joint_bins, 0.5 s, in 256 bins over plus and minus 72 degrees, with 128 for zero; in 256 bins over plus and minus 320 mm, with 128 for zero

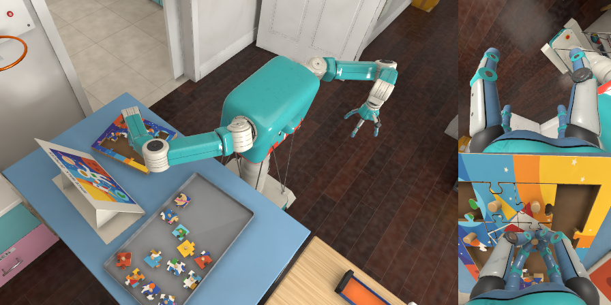R joints 120 137 74 90 -93 -75 -86, -371 -454 39, -2 0 -100, -49 -87 1, 7, tips 0 -10 123, 10 0 123, 0 11 123, -11 0 123. L joints 81 59 -43 122 -75 110 -7, 368 205 211, 0 0 -100, 0 -100 0, 126, tips 0 73 123, 73 0 123, 0 -73 123, -73 0 123. Torso joints 326. Base. Camera 482 -903 1277, -34 46 -82, 76 65 5

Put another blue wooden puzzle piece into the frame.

127 128 128 128 128 127 128 38 128 123 129 133 128 129 128 134 129 122 128 129 128 128 128 128 128 128 128 255 128 128 128 128 128 128 128 128 128 128 128 128 128 128 128 128
